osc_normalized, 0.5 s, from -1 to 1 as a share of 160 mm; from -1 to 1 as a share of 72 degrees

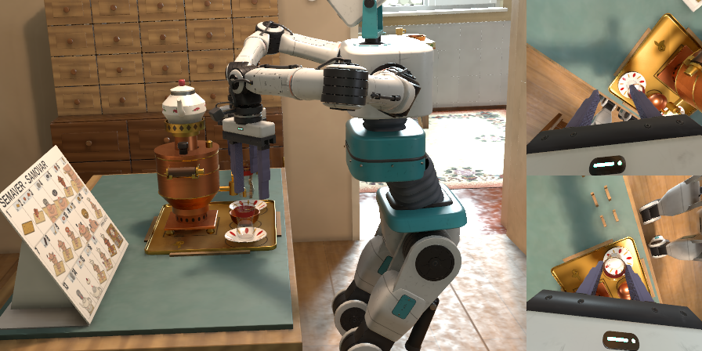R 419 -33 135, 0 0 -100, -87 50 0, 52. L 391 283 166, 0 0 -100, 71 -70 0, 72. Base. Camera 329 1913 675, 2 -96 -28, -100 -1 -4

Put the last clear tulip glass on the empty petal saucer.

[-0.033, 0.134, -0.045, 0.000, 0.000, 0.000, 0.28, 0.000, 0.000, 0.000, 0.000, 0.000, 0.000, -0.12, 0.000, 0.000, 0.000]
